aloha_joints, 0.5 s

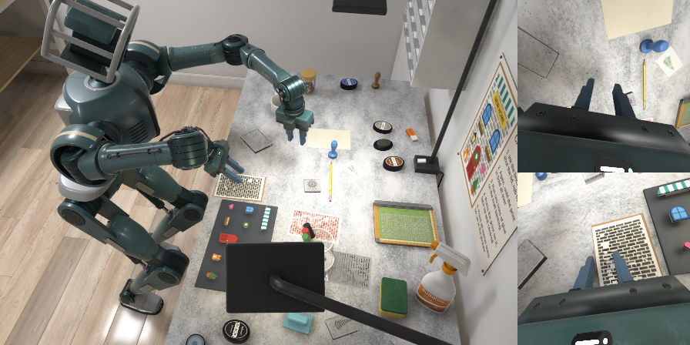R joints 109 3 -123 124 47 -78 -48, 407 4 18, 71 4 -71, 4 -100 -1, 33. L joints 96 20 -90 68 -92 93 117, 580 113 104, 11 6 -99, 92 -38 7, 35. Torso joints 261. Base. Camera 663 -948 1086, -13 67 -73, 98 18 -2
[1.677, 0.340, -1.571, 1.194, -1.611, 1.617, 2.037, 0.31, 1.896, 0.051, -2.151, 2.166, 0.820, -1.368, -0.833, 0.30, 0.261, 0.000, 0.000, 0.000]

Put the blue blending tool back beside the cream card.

[1.686, 0.307, -1.609, 1.020, -1.732, 1.452, 1.265, 0.40, 1.885, 0.009, -2.128, 2.127, 0.845, -1.379, -0.839, 0.40, 0.262, 0.000, 0.000, 0.000]
